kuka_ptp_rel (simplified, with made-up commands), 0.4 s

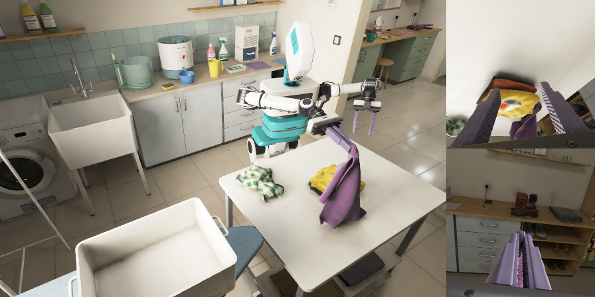R joints 122 26 -111 74 -130 37 71, 778 -134 412, 97 15 -17, 15 -99 0, 7. L joints 113 81 -85 128 -79 75 9, 427 255 203, 47 -32 -82, 64 76 7, 65. Torso joints 260. Base. Camera 1408 -749 952, -80 19 -57, 25 97 -3

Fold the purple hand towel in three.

R: PTP_REL {A1 1.06, A2 -0.01, A3 1.54, A4 -0.85, A5 -3.18, A6 -0.37, A7 1.25}
R: GRIP(7.3)
L: PTP_REL {A1 0.13, A2 -0.08, A3 0.10, A4 -0.12, A5 0.16, A6 0.17, A7 -0.01}
SET_torso({t1 -1.2})
